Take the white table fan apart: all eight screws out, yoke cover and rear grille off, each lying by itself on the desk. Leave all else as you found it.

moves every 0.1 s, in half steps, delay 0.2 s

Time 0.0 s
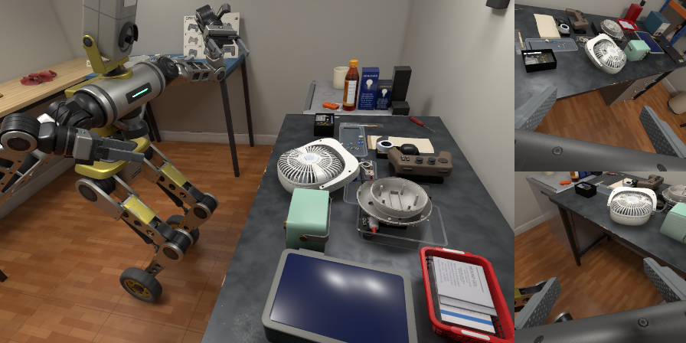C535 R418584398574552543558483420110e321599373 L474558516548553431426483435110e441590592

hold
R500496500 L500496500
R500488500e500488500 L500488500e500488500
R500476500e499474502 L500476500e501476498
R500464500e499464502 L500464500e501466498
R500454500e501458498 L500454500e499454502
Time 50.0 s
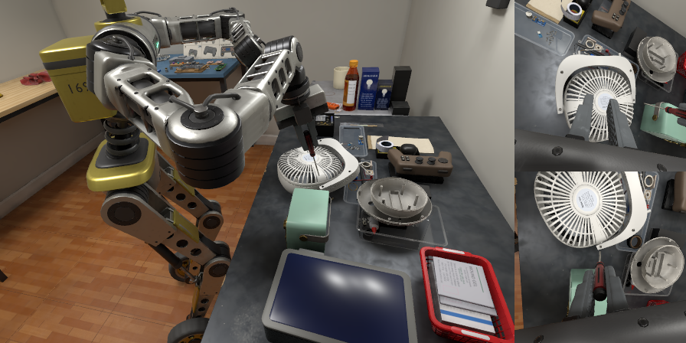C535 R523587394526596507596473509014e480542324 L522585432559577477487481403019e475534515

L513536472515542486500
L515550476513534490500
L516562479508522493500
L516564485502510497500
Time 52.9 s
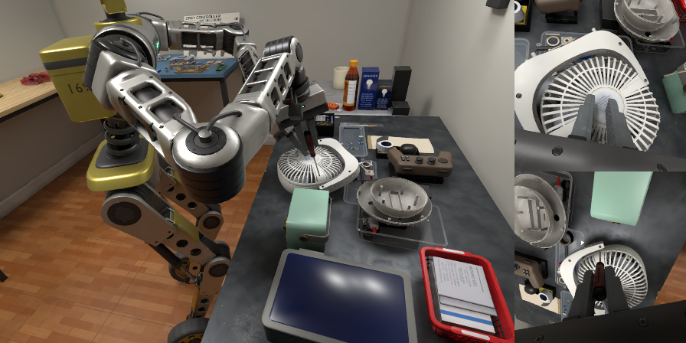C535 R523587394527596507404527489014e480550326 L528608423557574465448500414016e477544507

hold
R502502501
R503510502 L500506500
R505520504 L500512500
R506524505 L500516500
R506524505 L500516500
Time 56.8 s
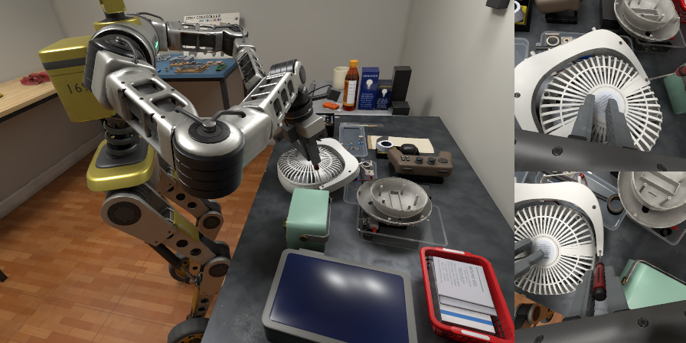C535 R525597394528596506552490415014e480548325 L528610423558573465448500414016e476545507

R504510498466382495500e502484497
R504510498466382495500
R503510500466382495500
R503512500469390494500
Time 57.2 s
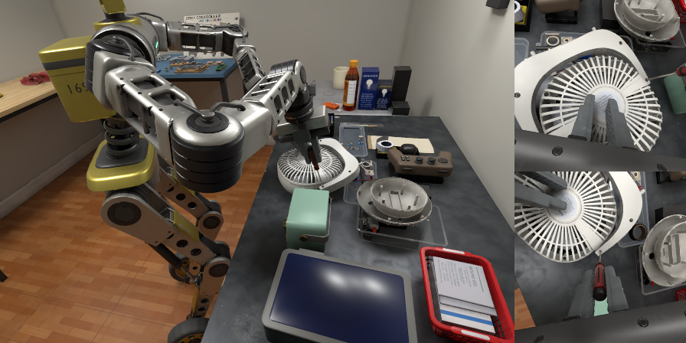C535 R526597394528596507596473488014e480545325 L528610423558573465448500414016e476545507

R503512500480430497500
R501512498492472501500
hold
R501512498
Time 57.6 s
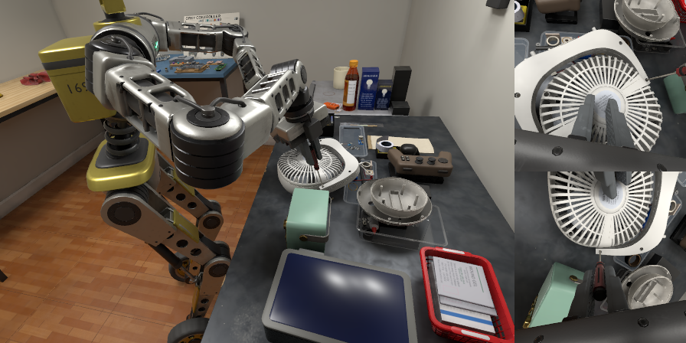C535 R526597394528596507582473550014e481543325 L528610423558573465448500414016e476545507

R501512498496492502500
R503512500486452499500
R503512500474410495500
R503510500468388493500
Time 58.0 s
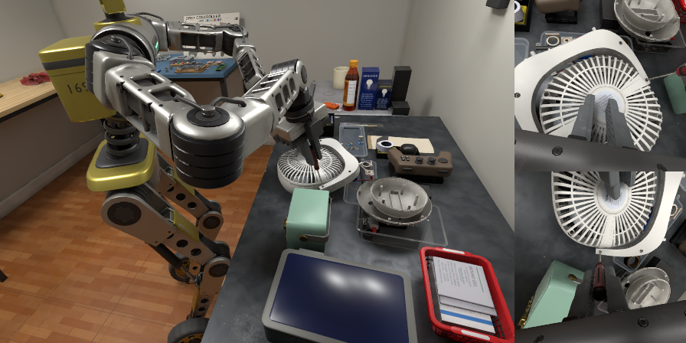C535 R526597394528596507578473557014e481543325 L528610423558573465448500414016e476545507

R503510500466382495500
R502510501466382495500e504488501
R502512501465382493500e506488502
R502512501465382493500e506492505
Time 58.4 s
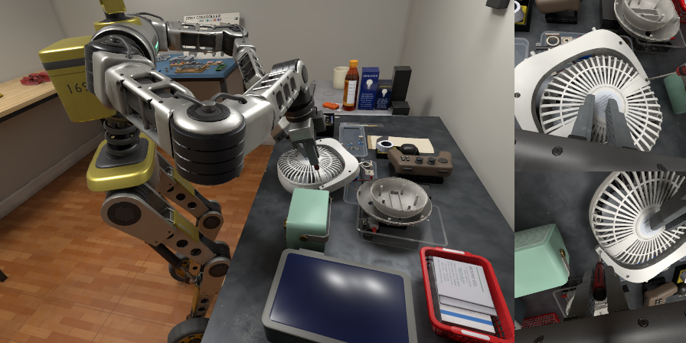C535 R526597394527596507510490599014e481542325 L528610423558573465448500414016e476545507

R502512501469390494500e503494502
R502512501480430497500
R501512498493472500500
hold
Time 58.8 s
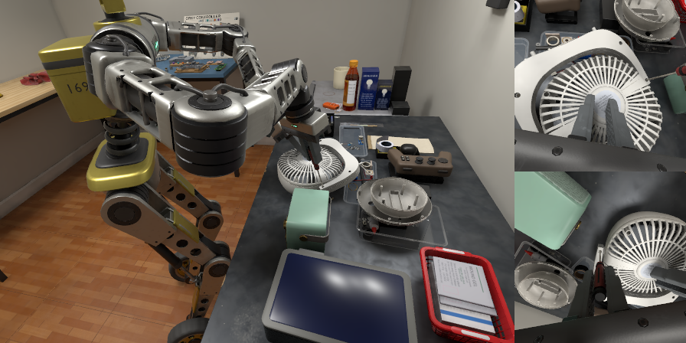C535 R526597395527596507436513576014e482539325 L528610423558573465448500414016e476545507

hold
R503504500512548507500
R503500500526596509500
R500498500533614510500
